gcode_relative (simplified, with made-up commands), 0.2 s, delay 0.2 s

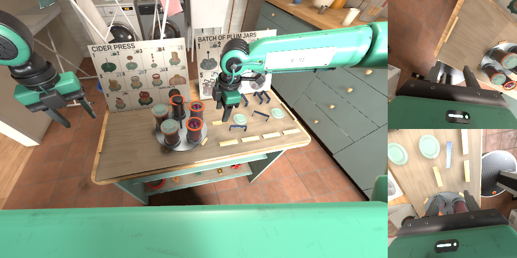R 502 -115 145, 0 0 -100, -98 -18 0, 58. L 407 322 230, 0 0 -100, 50 -86 0, 57. Camera 129 -1 540, 60 -1 -80, -2 -100 0

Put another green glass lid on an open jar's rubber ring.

T1 G91 G1 X23.5 Y-34.4 Z-21.5 A0.1 B-0.1 C0.0 S57.5
T2 G91 G1 X-0.1 Y-0.4 Z0.1
